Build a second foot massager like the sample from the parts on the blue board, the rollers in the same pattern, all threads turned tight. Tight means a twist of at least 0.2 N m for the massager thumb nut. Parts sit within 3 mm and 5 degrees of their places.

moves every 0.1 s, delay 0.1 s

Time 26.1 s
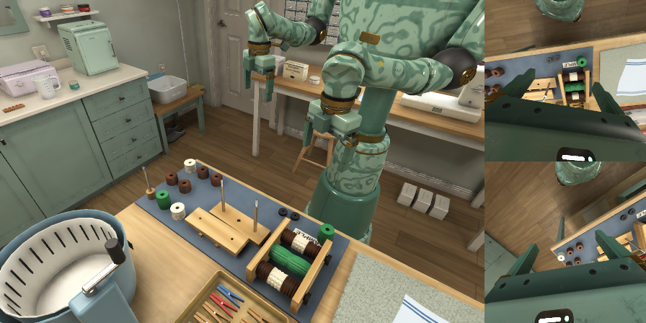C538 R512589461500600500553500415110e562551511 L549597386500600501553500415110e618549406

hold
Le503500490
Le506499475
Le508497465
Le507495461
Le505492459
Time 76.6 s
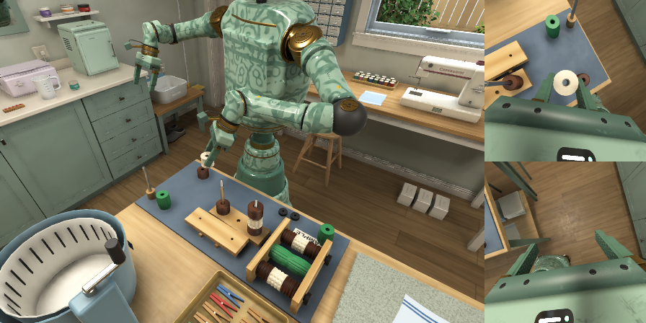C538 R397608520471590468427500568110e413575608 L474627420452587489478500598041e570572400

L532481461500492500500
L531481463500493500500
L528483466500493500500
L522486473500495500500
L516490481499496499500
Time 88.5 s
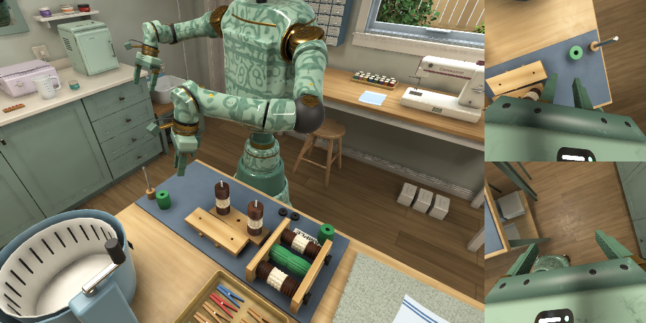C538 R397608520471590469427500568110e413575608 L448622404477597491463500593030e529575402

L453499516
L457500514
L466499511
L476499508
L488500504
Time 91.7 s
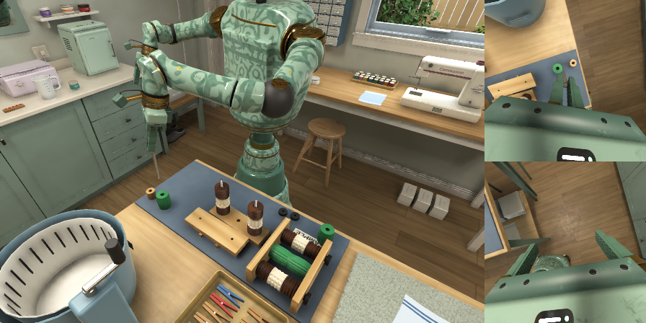C538 R397608520471590468427500568110e413575608 L440603405476596489459500591009e523565402

L550483482500496499500
L550484481501496499500
L550485481501497499500
L551485481500497500500
L551484482500497500500
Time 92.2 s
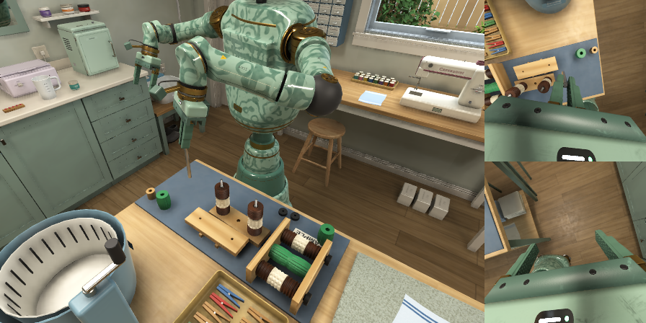C538 R397608520471590468427500568110e413575608 L466595395476596488454500589009e549560396

L550485482500496499500
L549490482500496499500
L548497482501497499500
L541512485501498500500
L532526488500498500500
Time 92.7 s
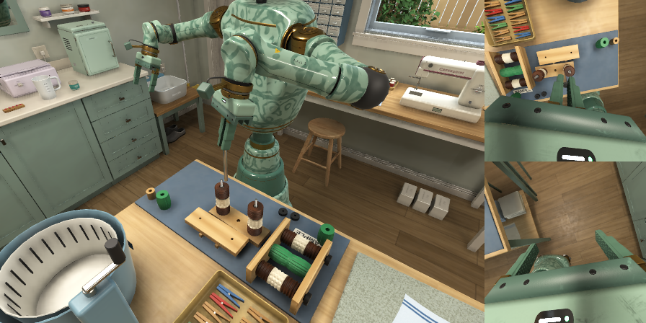C538 R397608520471590468427500568110e413575608 L491593386477597487449499586009e573557400

L519535493
L509538497500499499500
L503540499
L501538500
L501533500
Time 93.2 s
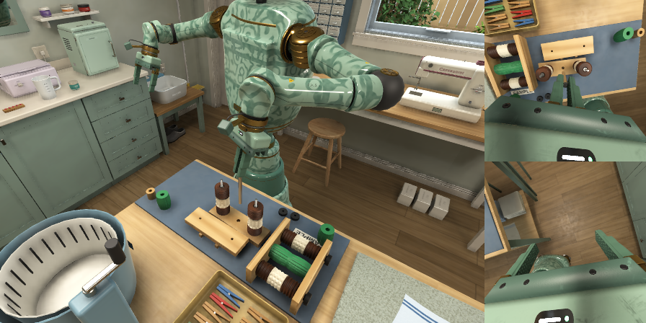C538 R397608520471590468427500568110e413575608 L497613384479597487447500585009e580561402

L500525500
L500513501
hold
hold
hold
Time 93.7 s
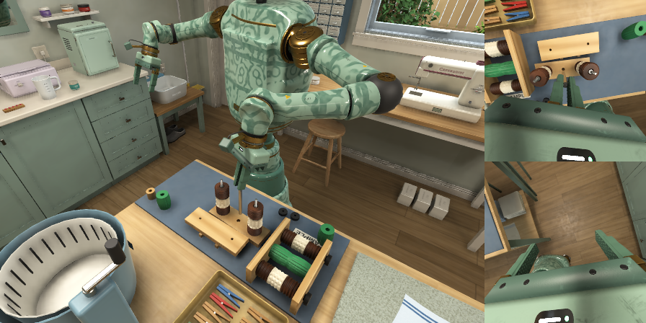C538 R397608520471590468427500568110e413575608 L497620384478597486447500585009e580562402

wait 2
L497507498
L494513496
L495515497
L498512499
L501509501
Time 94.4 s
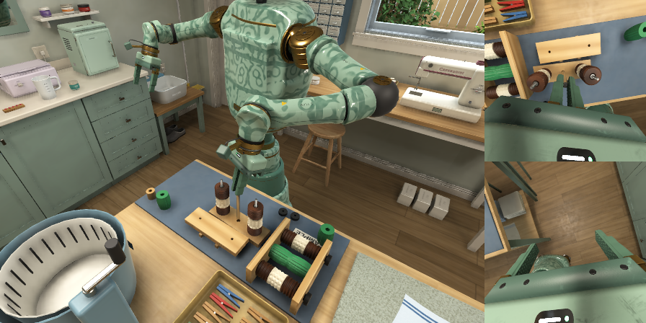C538 R397608520471590469427500568110e413575608 L495626383479597487447500585009e578564401

L501507501
L500506500
L500506500
hold
hold
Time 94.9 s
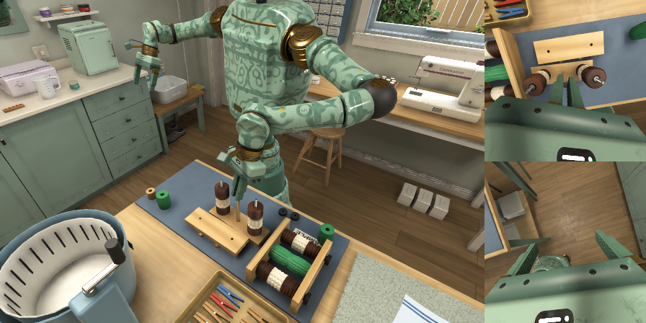C538 R397608520471590468427500568110e413575608 L495629383479597487447500585009e578565401

hold
L500500500
L500500500500500500514
hold
hold
hold
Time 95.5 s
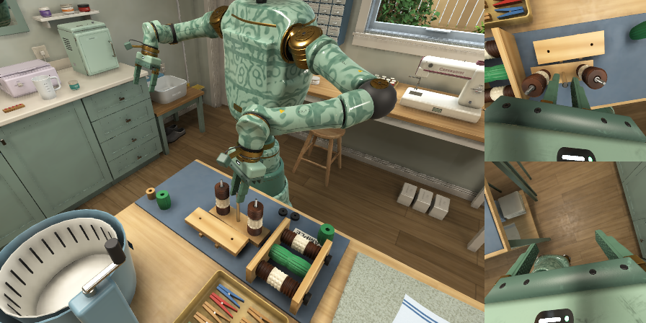C538 R397608520471590468427500568110e413575608 L495630383479597487447500585023e577565401

hold
hold
L501481501
L500463501
L495459502500501499500
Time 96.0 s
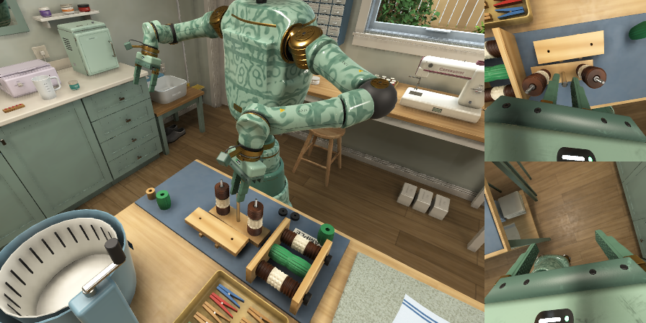C538 R397608520471590469427500568110e413575608 L495624383479597486447500585023e578563401

L487467505501502498534e485493494
L473486509502504497500e470500491
L462504512502507496500e456509490
L455516515502508495500e450516493
L453520516502508495500e445515496
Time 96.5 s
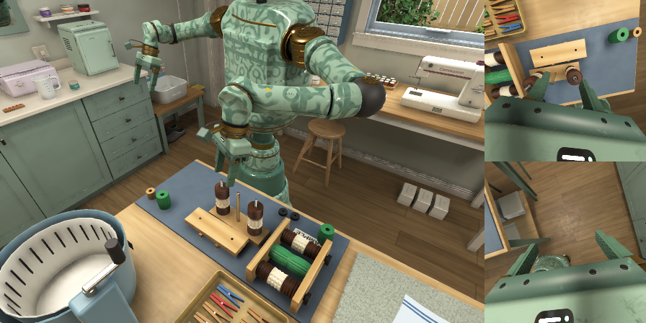C538 R397608520471590469427500568110e413575608 L482616387483598491454500589057e561566397

L452522517503508495500e444515501
L452522517502508495500
L453522517502508495500
L453522516502508495500
L453522515501508495500
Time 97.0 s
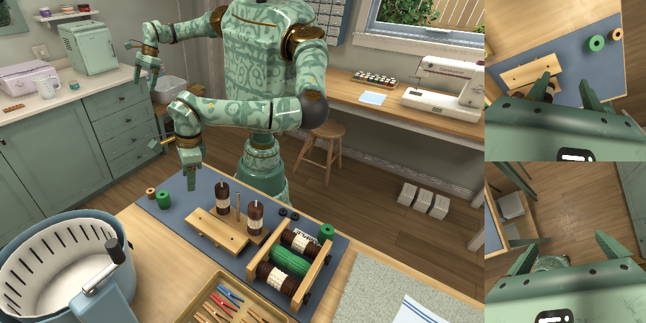C538 R397608520471590469427500568110e413575608 L456628396492600498468500595057e529573401

L456520515501508495500
L465516512501506496500
L476511508500504498500
L488506503
L497502500499501500500
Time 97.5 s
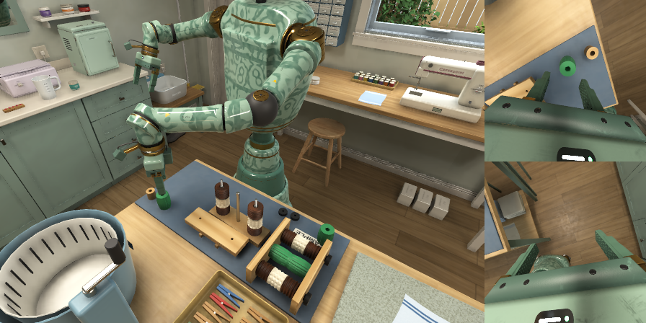C538 R396608520471590469427500568110e413575608 L437637402500600500479500598057e508576412

hold
hold
L500516501
L499530501
L499529500
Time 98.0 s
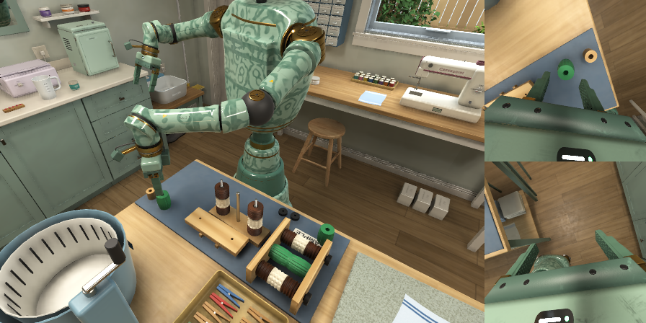C538 R397608520471590468427500568110e413575608 L437642403500600500480500598057e507579414

L500520500500500501500
L501510500
L501504501500500500460
L500501500500500500460
L500501500500500500460
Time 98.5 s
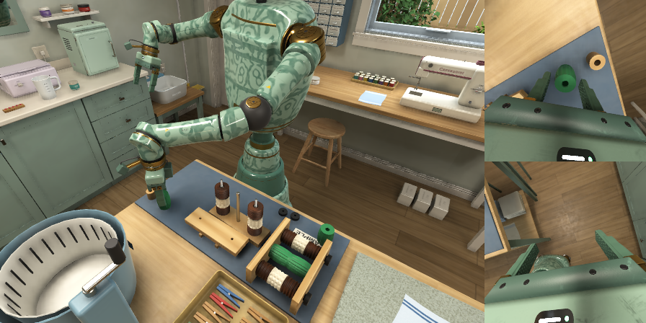C538 R397608520471590468427500568110e413575608 L437649402500600500480500598040e507582415

hold
hold
L500482500
L502463500
L508451498e513477483
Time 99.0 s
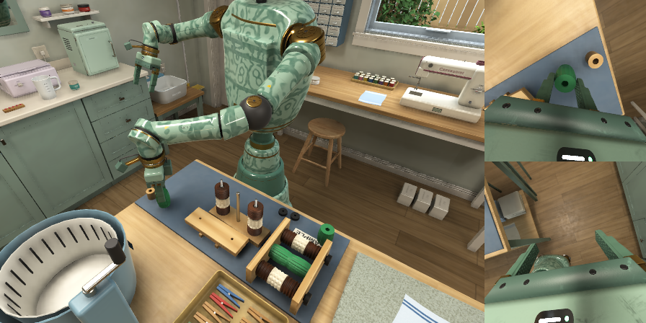C538 R396608520471590469427500568110e413575608 L437642402500600500480500598040e508579413

L517449496500501500500e519474479
L528453493500502500500
L537460490501503499500
L544468487501503499500
L549475486501503499500
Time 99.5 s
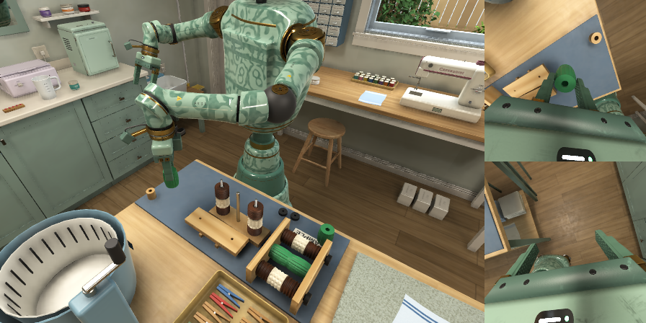C538 R397608520471590468427500568110e413575608 L452619398499600500483500599040e525568402

L552479486501504499500
L553480486500504499500
L552480486500504499500
L552481486501504499500
L552482486501504500500
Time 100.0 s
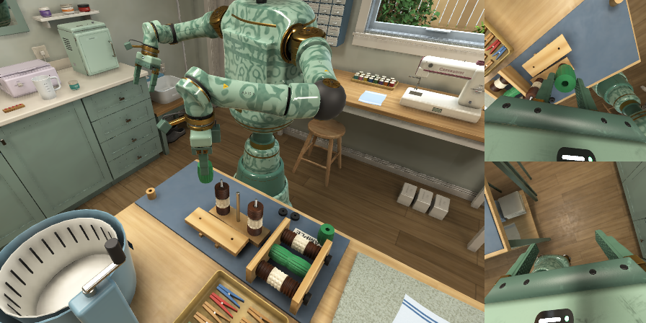C538 R397608520471590468427500568110e413575608 L480609391499600500491500600040e552562396

L551484486500504500500
L549491487500503499500
L544500489500503499500
L530510492
L516516496
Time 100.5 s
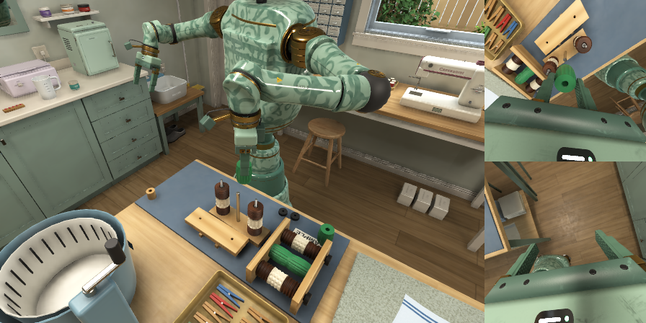C538 R397608520471590468427500568110e413575608 L503607384499600500496500600040e573560400

L506512498500501499500
hold
L500500500500500500500
hold
L499499501
L489499501
L480500500
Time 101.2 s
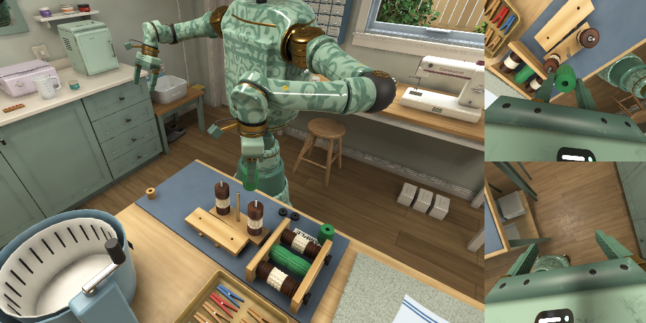C538 R397608520471590468427500568110e413575608 L503610384500600500497500600040e573561399

L480505500
L486509500
L494512500
L499515500
L500519500
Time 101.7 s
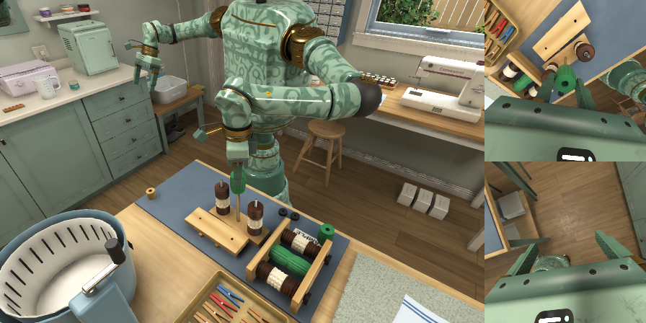C538 R397608520471590468427500568110e413575608 L496614384500600500497500600040e567564398

L500523501
L500528501
L500531501e499507501
L501532500
L500532500
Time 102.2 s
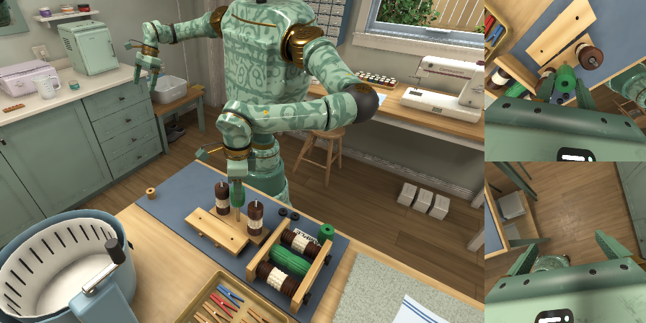C538 R397608520471590468427500568110e413575608 L496629384500600500497500600040e566568399

L500532501
L500528501
L501521500
L501513500
L500506500
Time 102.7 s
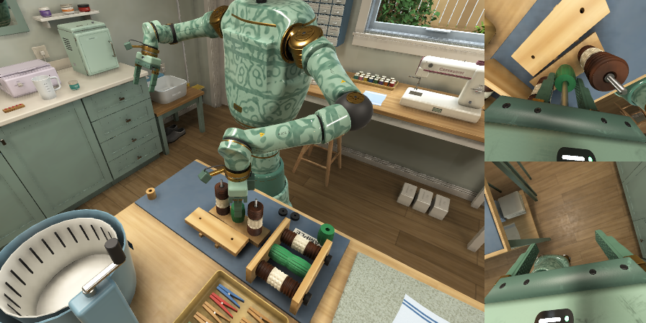C538 R397608520471590468427500568110e413575608 L496644384500600500497500600040e565573399

hold
hold
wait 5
L501499501500500500514
hold
L500499500
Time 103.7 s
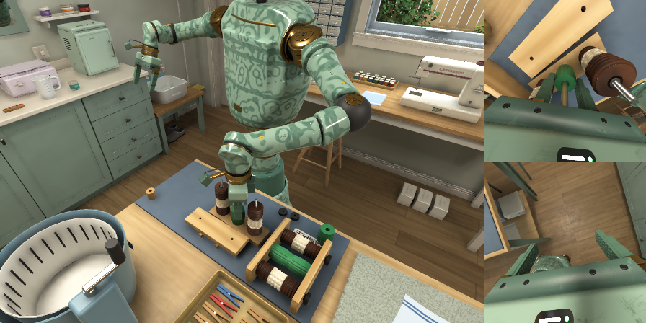C538 R397608520471590468427500568110e413575608 L496645384500600500497500600054e565573400

hold
hold
hold
L501481501
L501462501
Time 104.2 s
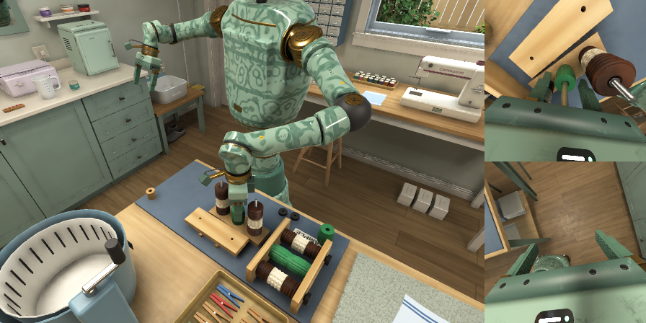C538 R397608520471590469427500568110e413575608 L496642384500600500497500600054e565572399

L503450499500499500500
L507447498501498500503
L518453496501494500500
L531464493500490500500
L544481490500486500500
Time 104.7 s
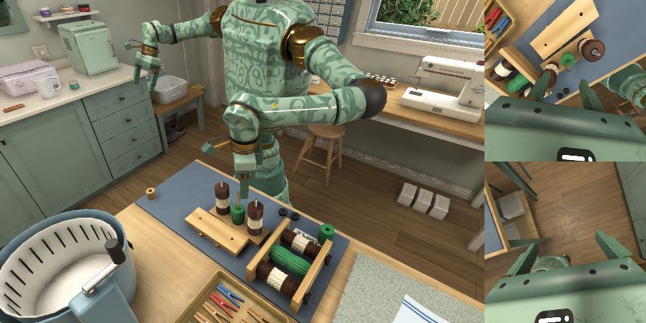C538 R396608520471590468427500568110e413575608 L503617382499600500488500599057e574562400

L552496488501484499500
L554507488501483499500
L553512487500482500500
L553513488500482500500
L553513488500483500500
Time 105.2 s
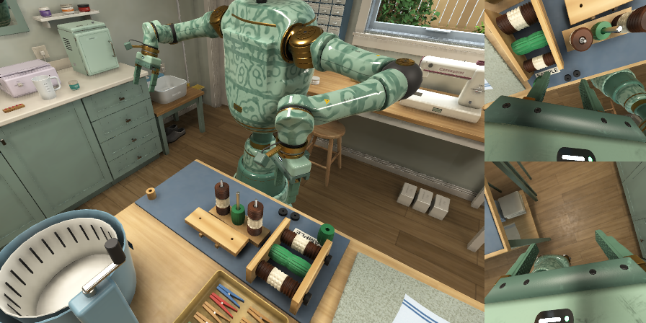C538 R397608520471590468427500568110e413575608 L531620376499600500457500590057e595554410

L552517488500484500500e524490518
L549522488501484500500
L541530490501486500500
L532536493500490499500
L519534496499494499500
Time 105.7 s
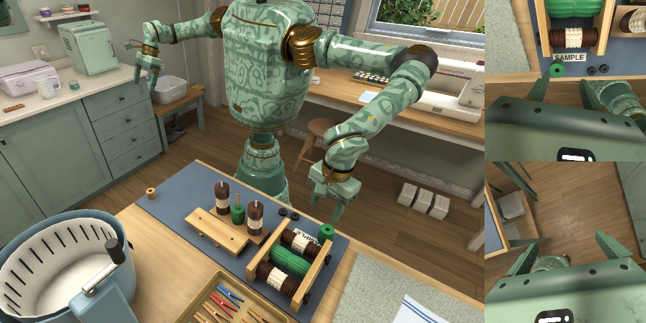C538 R397608520471590468427500568110e413575608 L555634370499600501435499576057e603551416

L508526498
L502514500
hold
hold
hold
L499515498
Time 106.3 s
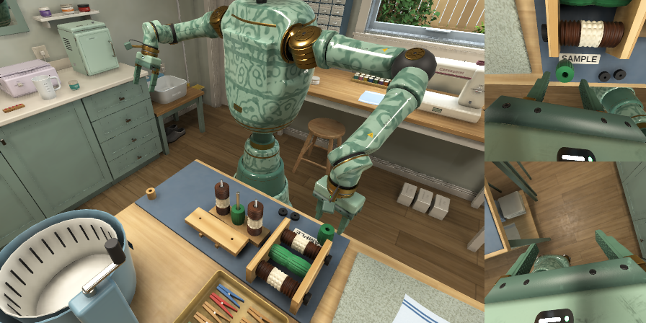C538 R397608520471590468427500568110e413575608 L557641370500600500433500574057e602552415

L498528497
L498527497
L500519499
L500510501
L500503501500500500460
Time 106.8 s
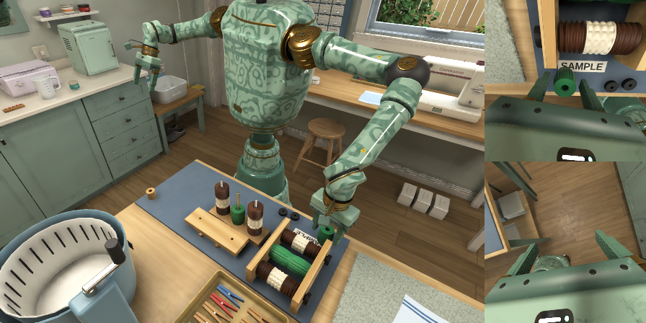C538 R397608520471590469427500568110e413575608 L557653369500600500433500575057e597556411

L500501500500500500460
L500501500500500500460
L500501500500500500490
L500501500500500500490
L500501500500500500490
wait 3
L498485501
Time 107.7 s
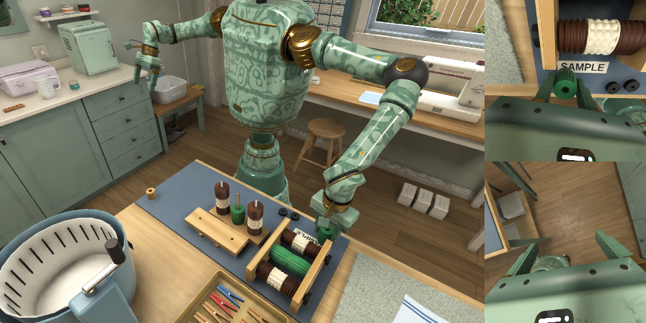C538 R397608520471590468427500568110e413575608 L557653369500600500433500574040e597556411

L495468501500502500500
L489457503500505500500
L482455506500507500500
L474458508500510500500
L468463510500512500500
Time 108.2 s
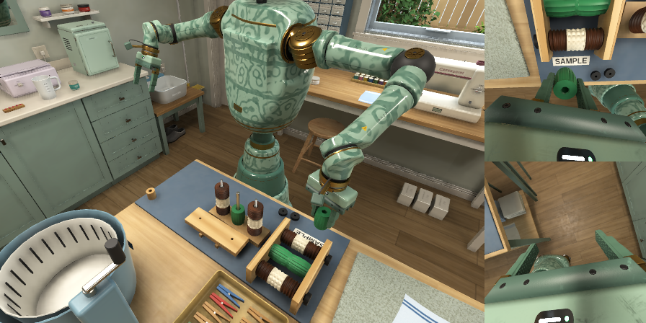C538 R397608520471590468427500568110e413575608 L549632371500600500442500581040e601551414

L463468511501514500500
L459472512501515500500
L457477512500516500500
L456480512500517500500
L456482513500517500500
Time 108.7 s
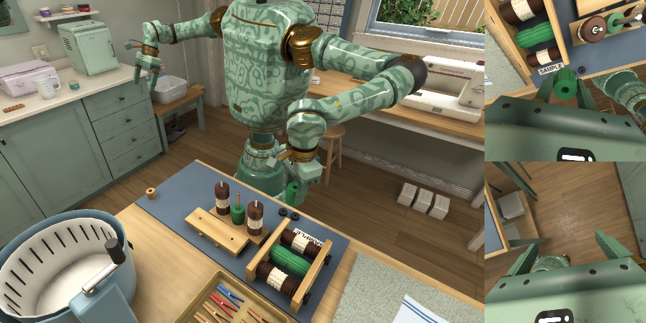C538 R397608520471590469427500568110e413575608 L527618377500600500467500594040e592556408

L456483513500516500500
L459486512500515500500e469507485
L462490511500514500500
L471497509500511501500
L482504506500508501500
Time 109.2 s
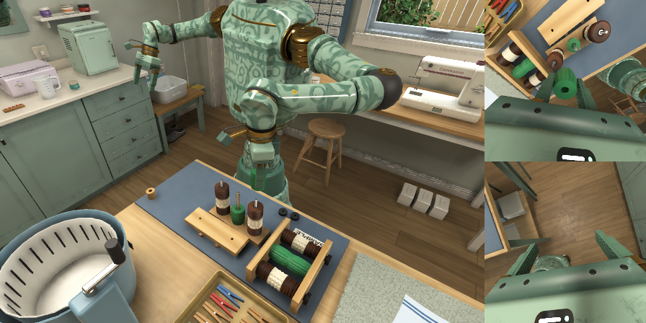C538 R397608520471590469427500568110e413575608 L506613383500600500493500600040e576560401

L492503503
L498501501
hold
hold
L489500500
L479502501500500499500
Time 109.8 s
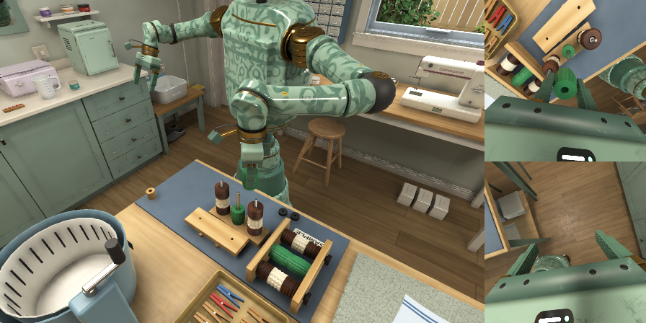C538 R397608520471590468427500568110e413575608 L503614384499600500496500600040e573561400

L479506501
L486510500
L495513500
L500516501
L501521501
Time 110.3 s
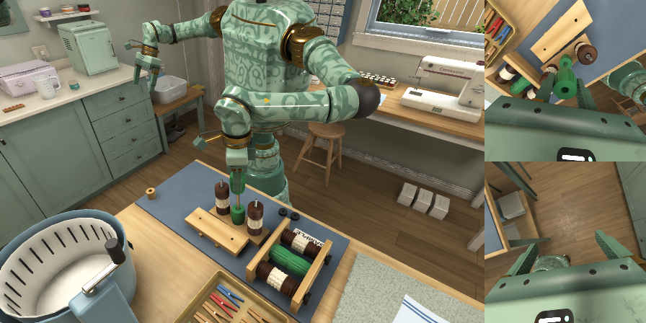C538 R397608520471590468427500568110e413575608 L496619384500600500497500600040e566565398

L500525500
L500528500
L501529500
L501523500
L501514501
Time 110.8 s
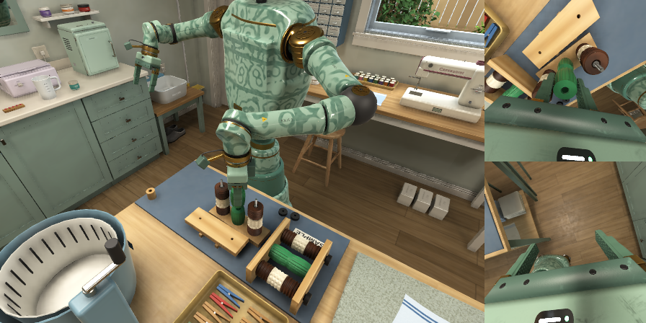C538 R397608520471590468427500568110e413575608 L496633384500600500497500600040e566570399

L500506501
hold
hold
hold
L501500500500500500514
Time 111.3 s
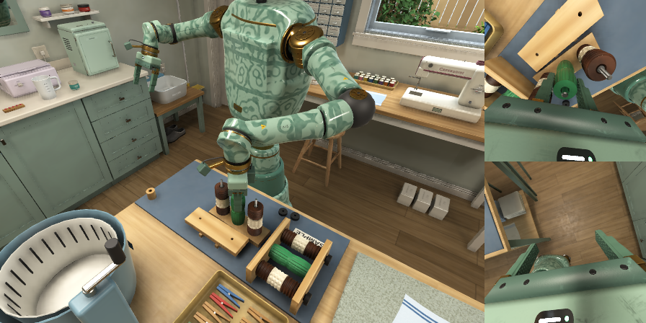C538 R397608520471590468427500568110e413575608 L496636384500600500497500600040e566570399

hold
hold
L500499500
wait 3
L500482500500499500500
L499466499500498500500
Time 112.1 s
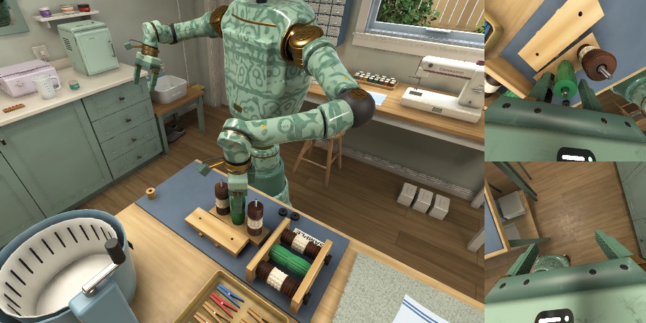C538 R397608520471590468427500568110e413575608 L496635384500600500496500600054e566569399

L497461498500494500500
L494467497500490500500
L491479495500486500500
L489492494500483500500
L488502493500482500500
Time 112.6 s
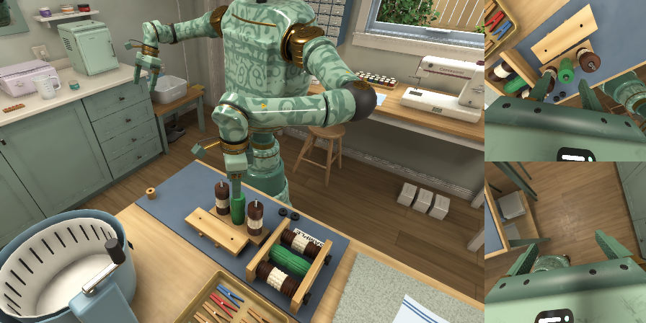C538 R397608520471590468427500568110e413575608 L493619382500600500479500598054e562565398

L488507493500482500500
L488509493500482500500
L489509493500482500500
L489508493499482500500e487500499
L489509494499482501500
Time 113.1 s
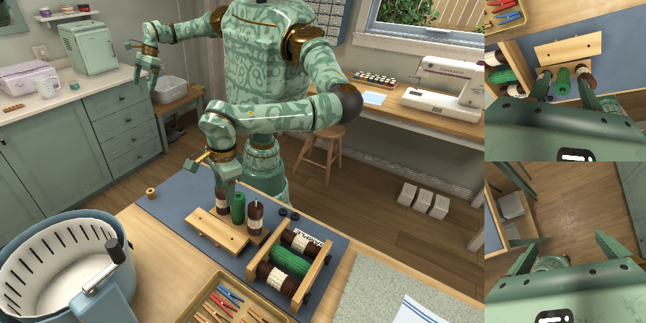C538 R397608520471590468427500568110e413575608 L486624378501600501447500585054e555567397

L488511494500482501500
L489515493500482500500
L490524494500484500500
L492531495499487500500
L495530497499492500500
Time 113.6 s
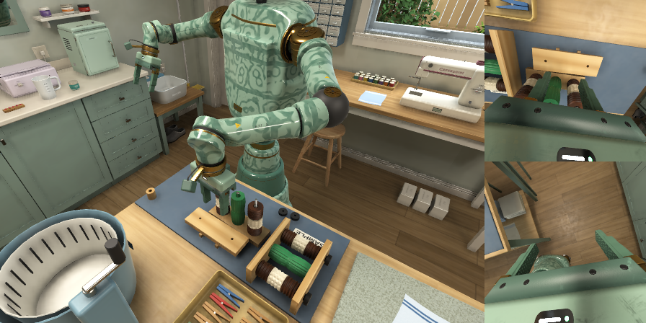C538 R397608520471590468427500568110e413575608 L480633374500600501423500564054e547571398

L498524499
L500513500
L500504501500500501500
hold
hold
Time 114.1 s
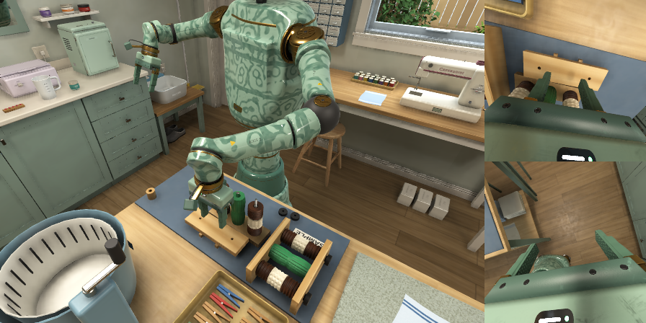C538 R397608520471590468427500568110e413575608 L479642374500600500420500560054e546574399

L501508500
L501517500
L500520500
L500518500
L501514501
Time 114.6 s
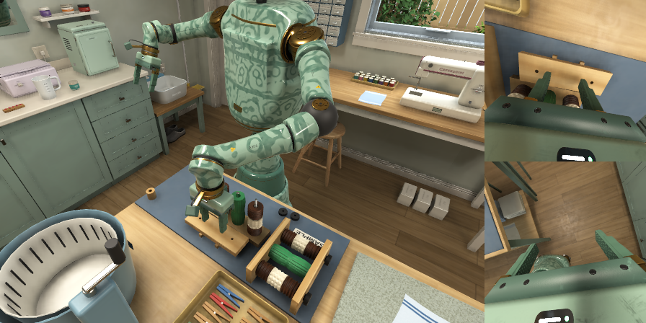C538 R397608520471590469427500568110e413575608 L479649374500600501420500560054e545578400

L500508501
L500504500
L500502499
L497502495
L494502491
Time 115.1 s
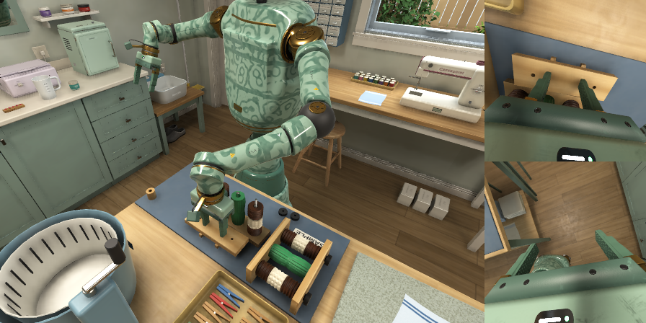C538 R397608520471590468427500568110e413575608 L479651374500600500420500560054e543579400

L492502489
L493502490
L496502493
L499500497
L500490500
